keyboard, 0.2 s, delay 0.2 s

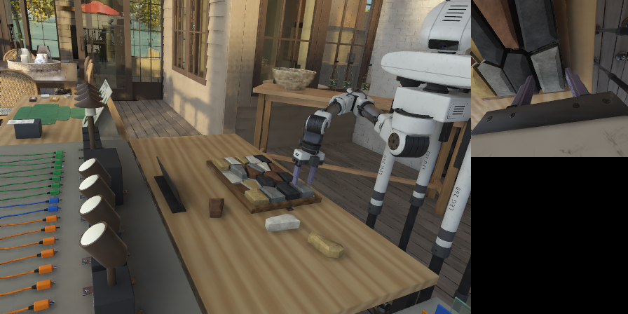R 297 502 1146, -9 100 -4, 91 10 41, 60. Base. Camera 564, 3 35 94, 100 -8 0

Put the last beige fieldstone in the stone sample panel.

> r9 s8 z16
